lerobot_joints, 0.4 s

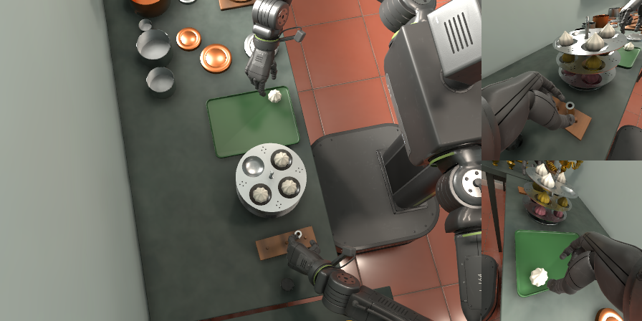R joints 105 78 -125 129 97 -35 -3, 375 -195 79, -19 17 -97, 65 76 0, 27, tips 12 12 104, 12 66 105, 6 36 63, -8 34 55, -18 33 50. L joints 90 85 -114 124 111 -30 -2, 376 216 70, -27 -46 -85, -86 50 0, 17, tips 13 -19 105, 13 -60 105, 5 -37 62, -8 -34 55, -18 -33 50. Torso joints 671. Base. Camera 561 362 1402, -5 -27 -96, -98 20 0
{"right_j1.pos": 105.3, "right_j2.pos": 77.6, "right_j3.pos": -124.7, "right_j4.pos": 129.0, "right_j5.pos": 97.3, "right_j6.pos": -35.4, "right_j7.pos": -3.3, "right_grip.pos": 33, "right_thumb_x.pos": 12.1, "right_thumb_y.pos": 12.0, "right_thumb_z.pos": 104.0, "right_index_x.pos": 12.4, "right_index_y.pos": 66.5, "right_index_z.pos": 105.3, "right_middle_x.pos": 5.5, "right_middle_y.pos": 36.4, "right_middle_z.pos": 62.5, "right_ring_x.pos": -8.0, "right_ring_y.pos": 34.0, "right_ring_z.pos": 55.3, "right_little_x.pos": -18.3, "right_little_y.pos": 32.7, "right_little_z.pos": 49.8, "left_j1.pos": 90.2, "left_j2.pos": 85.4, "left_j3.pos": -114.3, "left_j4.pos": 124.5, "left_j5.pos": 111.3, "left_j6.pos": -30.4, "left_j7.pos": -2.4, "left_grip.pos": 21, "left_thumb_x.pos": 12.7, "left_thumb_y.pos": -18.8, "left_thumb_z.pos": 104.5, "left_index_x.pos": 12.8, "left_index_y.pos": -59.9, "left_index_z.pos": 105.2, "left_middle_x.pos": 5.4, "left_middle_y.pos": -36.7, "left_middle_z.pos": 62.2, "left_ring_x.pos": -8.3, "left_ring_y.pos": -33.5, "left_ring_z.pos": 55.4, "left_little_x.pos": -18.2, "left_little_y.pos": -32.6, "left_little_z.pos": 50.3, "t1.pos": 671.1, "forward.pos": 0.0, "left.pos": 0.0, "turn_left.pos": 0.0}

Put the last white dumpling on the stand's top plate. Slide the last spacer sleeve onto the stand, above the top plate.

{"right_j1.pos": 103.5, "right_j2.pos": 78.1, "right_j3.pos": -125.3, "right_j4.pos": 127.6, "right_j5.pos": 98.1, "right_j6.pos": -34.4, "right_j7.pos": -6.6, "right_grip.pos": 33, "right_thumb_x.pos": 12.2, "right_thumb_y.pos": 11.8, "right_thumb_z.pos": 104.0, "right_index_x.pos": 12.5, "right_index_y.pos": 66.9, "right_index_z.pos": 105.3, "right_middle_x.pos": 5.5, "right_middle_y.pos": 36.4, "right_middle_z.pos": 62.6, "right_ring_x.pos": -8.0, "right_ring_y.pos": 34.1, "right_ring_z.pos": 54.8, "right_little_x.pos": -18.1, "right_little_y.pos": 32.7, "right_little_z.pos": 49.1, "left_j1.pos": 90.2, "left_j2.pos": 85.4, "left_j3.pos": -114.3, "left_j4.pos": 124.5, "left_j5.pos": 111.3, "left_j6.pos": -30.4, "left_j7.pos": -2.3, "left_grip.pos": 21, "left_thumb_x.pos": 12.7, "left_thumb_y.pos": -17.8, "left_thumb_z.pos": 104.6, "left_index_x.pos": 12.1, "left_index_y.pos": -59.7, "left_index_z.pos": 104.9, "left_middle_x.pos": 4.6, "left_middle_y.pos": -36.8, "left_middle_z.pos": 62.4, "left_ring_x.pos": -9.1, "left_ring_y.pos": -33.6, "left_ring_z.pos": 55.4, "left_little_x.pos": -18.0, "left_little_y.pos": -32.7, "left_little_z.pos": 50.4, "t1.pos": 671.1, "forward.pos": 0.0, "left.pos": -0.3, "turn_left.pos": 0.0}
